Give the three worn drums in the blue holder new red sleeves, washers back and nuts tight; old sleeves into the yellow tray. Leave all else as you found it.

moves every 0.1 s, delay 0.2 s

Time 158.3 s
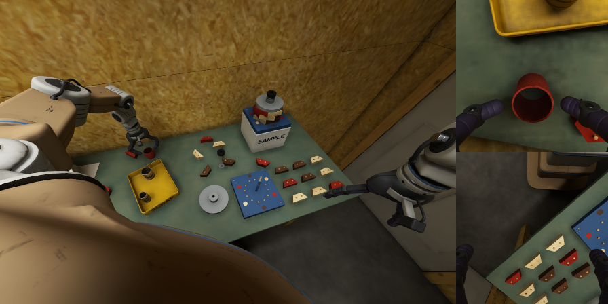C551 R583598284500600500412500547126t500426646i500574647e617518245 L396652375500600500416500446059t500538638i500462638e402551329 E528551

L501505498
hold
hold
Lt500497497i500505493
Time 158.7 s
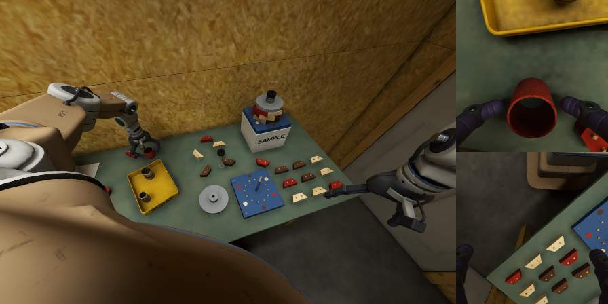C551 R583598284500600500412500547126t500426646i500574647e617518245 L396657375500600500416500446059t500538638i500462638e405555329 E528551

Lt500495493
Li500505494
Li500505498
Li500505499
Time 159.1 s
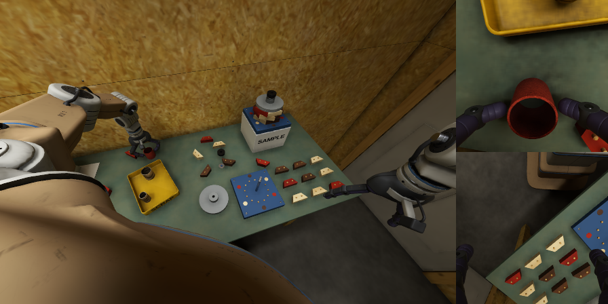C551 R583598284500600500412500547126t500426646i500574647e617518245 L396657375500600500416500446050t500534633i500467632e405555329 E528551

Lt500499499i500505500
Lt500497499i500505500
Lt500496500i500505500
Lt500500501i500502499
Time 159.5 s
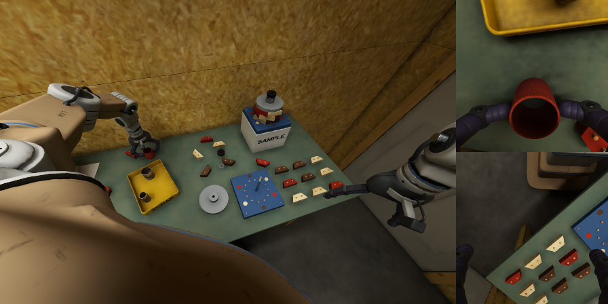C551 R583598284500600500412500547126t500426646i500574647e617518245 L396657375500600500416500446045t500533631i500472631e405555329 E528551

Lt500498500i500505497
Lt500495499i500508496
Lt500494498i500509496
Lt500494498
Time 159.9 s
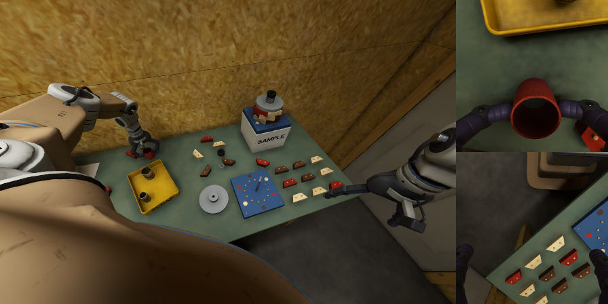C551 R583598284500600500412500547126t500426646i500574647e617518245 L396657375500600500416500446041t500532631i500475630e405555329 E528551

Lt500494497i500508498
hold
hold
hold
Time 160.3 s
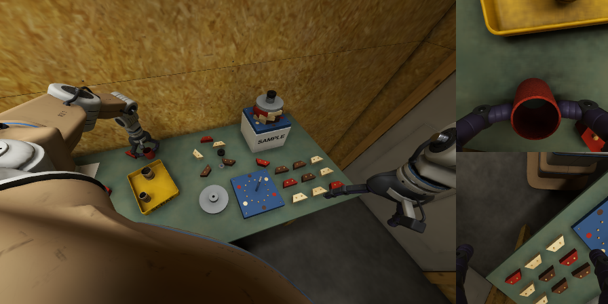C551 R583598284500600500412500547126t500426646i500574647e617518245 L396657375500600500416500446039t500531630i500475630e405555329 E528551

hold
L501497498
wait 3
L501488497
L501477497
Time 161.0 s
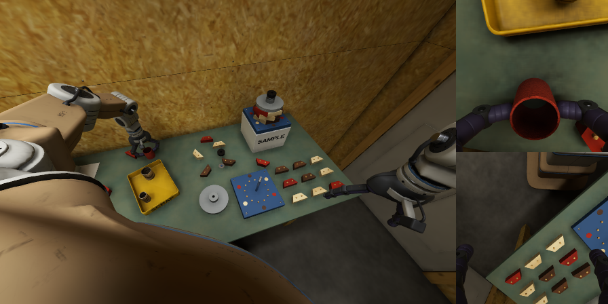C551 R583598284500600500412500547126t500426646i500574647e617518245 L396657375500600500416500446039t500531630i500475630e405555329 E528551

L500465498
L500456498
L501449498
L502447498
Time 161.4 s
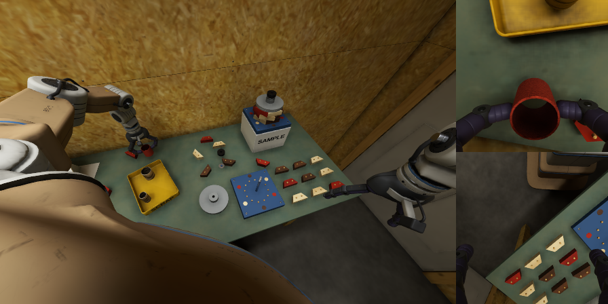C551 R583598284500600500412500547126t500426646i500574647e617518245 L396649375500600500416500446039t500531630i500475630e400549328 E528551

L504447498
L509451498
L520460500e507479504
L531471503e514480510
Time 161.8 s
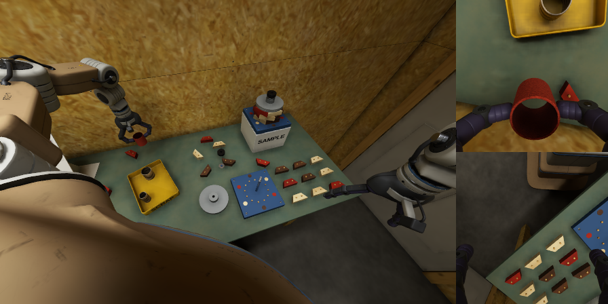C551 R583598284500600500412500547126t500426646i500574647e617518245 L396628375500600501416500446039t500531630i500475630e393538324 E528551

L542483505e523486515
L548493505e527492517
L545497504
L538498503
